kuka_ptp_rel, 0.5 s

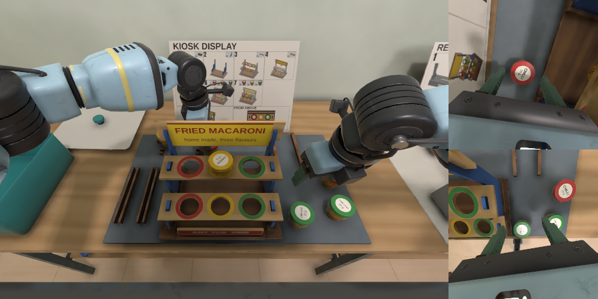R joints 127 53 -101 133 -95 80 -110, 400 -196 158, 18 4 -98, 19 -98 0, 74. L joints 115 16 -100 71 100 -73 -37, 586 49 96, 0 -17 -99, -100 0 0, 74. Torso joints 433. Base. Head 0 50. Camera 177 0 519, 64 0 -77, 0 -100 0

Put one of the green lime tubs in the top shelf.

R: PTP_REL {A1 -4.76, A2 16.83, A3 -6.13, A4 2.95, A5 -8.61, A6 -5.24, A7 -15.83}
L: PTP_REL {A1 -0.31, A2 -0.09, A3 -0.07, A4 -0.31, A5 0.01, A6 0.11, A7 -0.23}
SET_torso({t1 1.2})
